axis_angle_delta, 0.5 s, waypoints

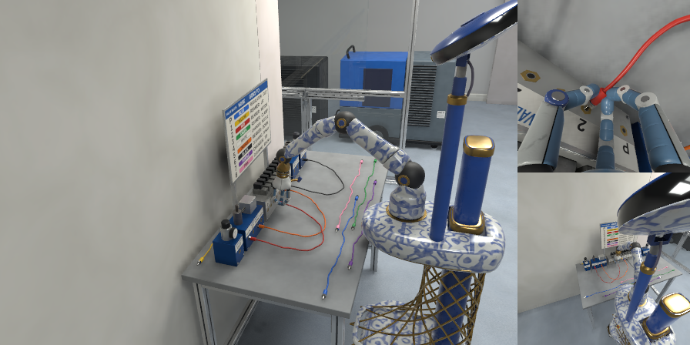R 638 -79 872, 10 0 -99, -19 98 -2, 7, tips 0 -15 146, 7 8 144, -3 8 142. Base. Camera 21 1569 1928, 36 -82 -45, -93 -37 -7

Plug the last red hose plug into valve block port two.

position: 0.2 0.1 0.2; rotation: -0.02 -1.00 0.00 7.3; gripper: 2.9; thumb: 0.0 3.2 -2.2; index: -3.1 -2.1 -3.0; middle: 2.5 -2.0 -2.6
base: 0.0 0.0 0.0
